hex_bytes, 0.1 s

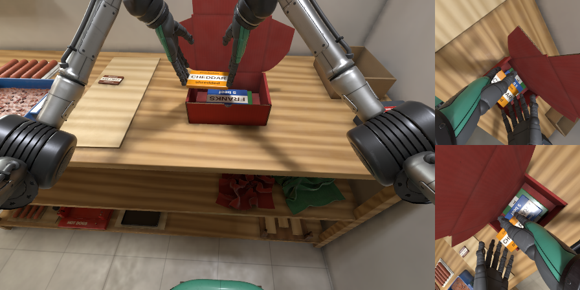R -31 229 514, -89 39 22, 44 86 26, 50, tips 69 88 87, 34 146 93, 6 159 95, -23 149 92, -49 123 83. L -29 227 512, 91 38 13, 40 -86 -32, 48, tips 69 -88 86, 34 -146 93, 7 -156 99, -24 -148 93, -49 -123 83. Base. Head 3 43. Camera 1288, 0 77 64, 100 0 0

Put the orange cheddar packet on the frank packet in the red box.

85088A7658008008008518008008008008008008017F480E80080080080080080083A8098D38027F67FFA7080080080080080080080080080080880D80C800800800800800800800800
